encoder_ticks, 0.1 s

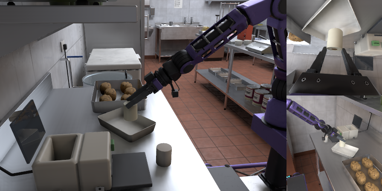R joints -23 23 -25 109 -28 -2 40, 664 0 126, 78 -9 -62, 11 99 0, 50. Torso joints 72. Camera 716 796 459, -12 -93 -36, -99 13 0
1785,2309,1765,3287,1728,2030,2500,50,72

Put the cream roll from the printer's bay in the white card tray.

1777,2317,1755,3291,1732,2019,2501,41,72
